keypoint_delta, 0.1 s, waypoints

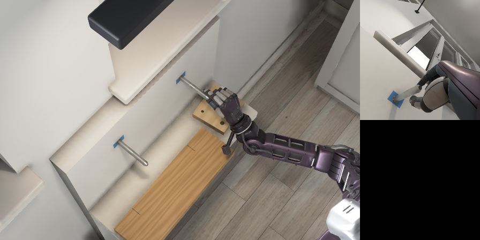R 76 1329 693, -76 1 65, -1 -100 1, 8, tips 13 24 104, 13 54 105, 5 36 62, -9 33 55, -18 33 50. Base. Camera 1569, 0 91 42, 100 0 0

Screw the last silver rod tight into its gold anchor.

R496502496500501502500492501t500497501i499502501m501500500r501500500l500500501 B500500500
